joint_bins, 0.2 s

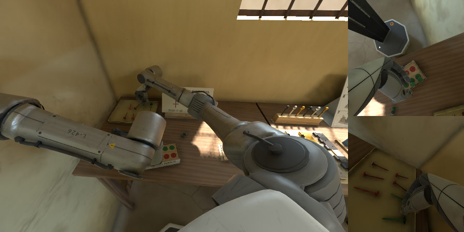R joints 56 36 -34 63 63 -71 -13, 807 -281 854, -11 -6 -99, 81 58 -12, 0, tips 19 46 122, 19 58 123, 7 47 70, -11 44 63. L joints 101 17 -92 131 70 -74 -65, 426 -138 943, 73 -32 -60, 55 -24 80, 18, tips 16 -33 134, 25 -68 135, 7 -68 135, -10 -43 71. Torso joints 688. Base. Head -34 43. Camera 125 -49 1392, 60 -41 -69, -57 -82 0

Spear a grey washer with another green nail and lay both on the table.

130 129 129 130 129 125 129 0 128 128 128 128 128 128 128 129 128 128 129 127 128 128 128 128 128 128 128 44 128 128 128 128 128 128 128 128 128 128 128 128 128 128 128 128 128 128
